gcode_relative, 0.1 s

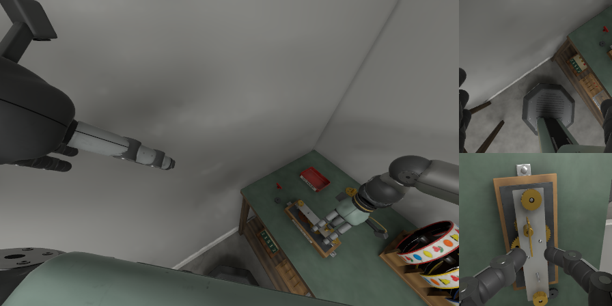R 382 -347 145, -9 12 -99, -63 77 15, 17, tips 0 -18 145, 23 103 129, 0 16 147, -23 99 132. L 243 194 594, 42 0 -91, 0 -100 0, 126, tips 0 76 145, 23 -74 147, 0 -74 147, -23 -74 147. Base. Camera 130 11 753, 66 10 -74, 15 -99 0

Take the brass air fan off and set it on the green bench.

T1 G91 G1 X-0.5 Y-0.5 Z0.3 A0.0 B0.2 C0.0 S17.2
